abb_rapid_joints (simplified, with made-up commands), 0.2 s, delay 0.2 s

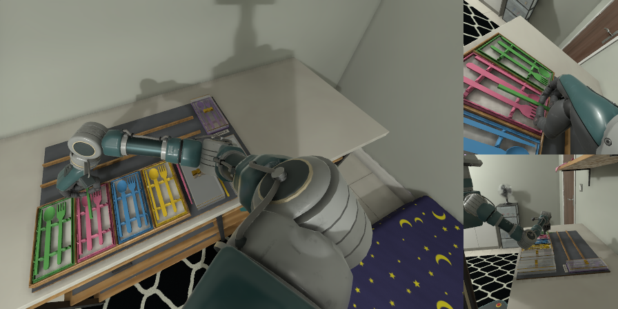R joints 43 23 -41 85 57 -69 -21, 595 -8 55, 0 4 -100, 55 83 4, 0, tips 17 37 106, 20 53 108, 6 45 64, -10 42 58, -22 41 53. Torso joints 695. Base. Head -56 55. Camera 95 -62 610, 32 -47 -82, -83 -56 0
MoveAbsJ [42.6,22.6,-41.0,85.3,57.2,-69.1,-20.6], v10, fine, tool0;
g_MoveTo 0.0;
Set_thumb [17.5,36.5,105.7];
Set_index [19.5,53.3,107.6];
Set_middle [6.4,44.8,64.1];
Set_ring [-10.4,41.6,57.7];
Set_little [-21.8,41.3,52.5];
Set_torso [694.9];
Set_base [0.0,0.0,0.0];
Set_head [-55.7,55.0];

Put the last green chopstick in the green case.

MoveAbsJ [42.6,13.7,-46.2,85.2,47.5,-68.1,-10.8], v300, fine, tool0;
Set_thumb [18.4,39.2,104.3];
Set_index [20.0,49.7,105.7];
Set_middle [6.4,44.8,64.0];
Set_ring [-10.5,41.7,57.5];
Set_little [-21.2,40.4,53.2];
Set_base [0.1,0.0,0.0];
Set_head [-55.6,55.0];
